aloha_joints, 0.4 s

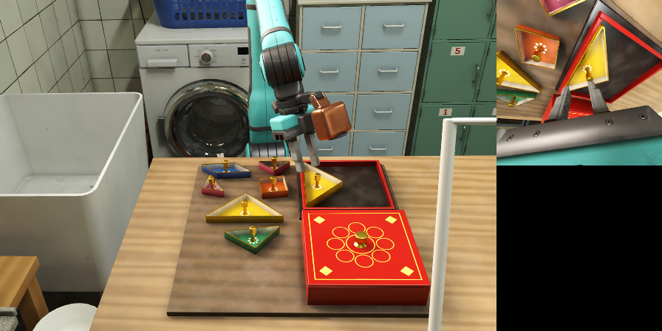R joints -15 -19 123 15 57 -39, 498 163 91, 27 29 -92, -74 68 0, 33. Camera 1447 227 705, -82 -17 -54, -18 98 -3
[-0.255, -0.339, 2.154, 0.258, 0.991, -0.681, 0.30]

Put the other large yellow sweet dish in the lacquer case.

[-0.134, -0.312, 2.118, 0.173, 0.957, -0.428, 0.30]
